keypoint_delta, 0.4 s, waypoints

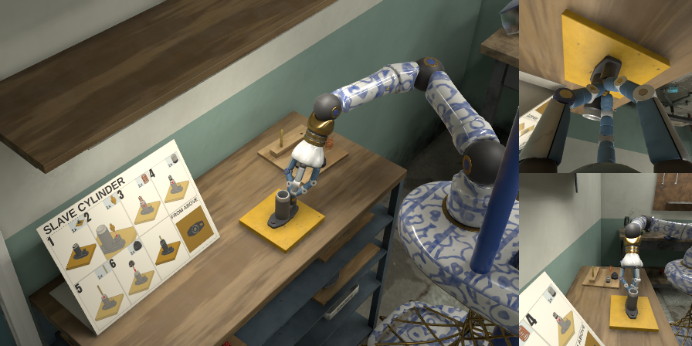R 96 1299 1365, -33 87 -36, 67 -6 -74, 7, tips 0 -9 146, 13 -2 146, -9 8 147. Camera 1381, 0 67 74, 100 0 0

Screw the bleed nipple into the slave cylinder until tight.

R499500498521507498479493501t500503499i493504499m503495498
